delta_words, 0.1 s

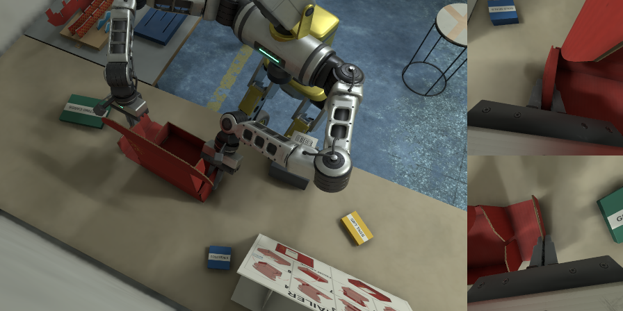R -322 934 557, -4 98 -17, -85 6 52, 2. L -76 963 371, -33 77 -55, -85 1 52, 13. Base. Camera 990, -1 90 43, 100 1 0

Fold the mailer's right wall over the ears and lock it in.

R up 14 near 2 tipaway 0 close 1 L left 2 down 9 near 1 tipaway 0 close 13 B500500500
